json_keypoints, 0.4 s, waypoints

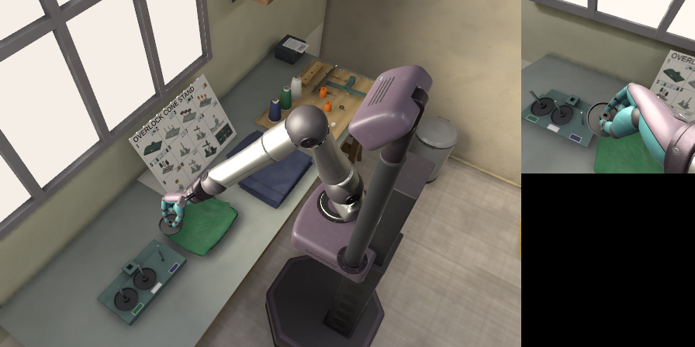R 479 337 204, 0 42 -91, 100 -1 0, 7, tips 15 31 124, 15 62 125, 7 45 63, -10 43 56, -22 42 51. Base. Camera -130 773 1363, 33 -51 -79, -84 -54 1
{"arm": {"points": [479.4, 286.7, 312.4, 465.7, 337.4, 203.7, 493.0, 337.2, 203.6], "thumb": [15.0, 31.2, 124.4], "index": [15.2, 62.1, 125.5], "middle": [6.7, 44.9, 62.9], "ring": [-10.4, 42.5, 55.8], "little": [-21.9, 41.7, 50.9]}, "base": [0.0, 0.0, 0.000]}

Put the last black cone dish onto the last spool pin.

{"arm": {"points": [494.8, 349.4, 285.4, 481.5, 400.2, 177.1, 501.4, 401.3, 177.0], "thumb": [16.8, 47.4, 119.3], "index": [17.7, 45.7, 120.6], "middle": [6.7, 45.0, 62.9], "ring": [-10.6, 42.8, 55.5], "little": [-21.2, 40.8, 51.5]}, "base": [0.0, -0.1, 0.000]}
